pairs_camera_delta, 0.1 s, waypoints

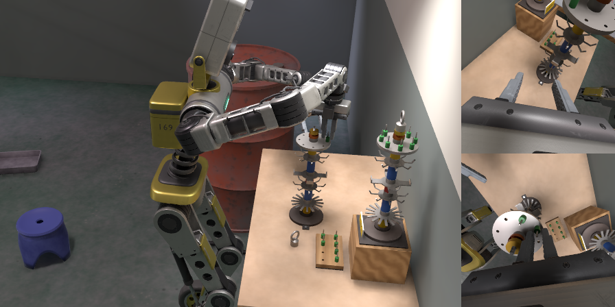R 312 -61 1792, -1 85 52, 92 20 -32, 16. L 298 -71 1980, 19 95 -25, -97 13 -23, 56. Base. Camera 1205, 1 -86 -52

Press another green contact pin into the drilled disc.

R: position x=+0 y=-17 z=-10 rotation rx=-0.2 ry=-0.1 rz=+0.1 | L: position x=-1 y=-1 z=+1 rotation rx=-0.1 ry=-0.2 rz=-0.1 | base forward=+0 left=+0 turn_left=+0.0
